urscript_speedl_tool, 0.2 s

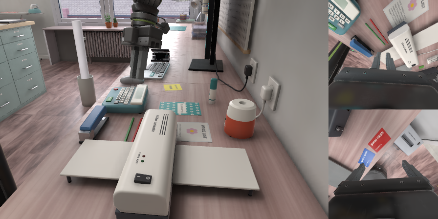R -356 244 -105, 0 100 0, -77 0 -63, 110. L -74 184 592, -15 94 -31, 72 -11 -69, 15. Camera 1094, 0 44 90, 100 0 0

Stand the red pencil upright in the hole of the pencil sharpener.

speedl(in_tool([0.000, 0.000, 0.000, 0.00, 0.00, 0.00]), a=5) # right
rq_move(0) # right
speedl(in_tool([0.015, -0.023, 0.052, -0.12, -0.08, -0.68]), a=5) # left
rq_move(220) # left
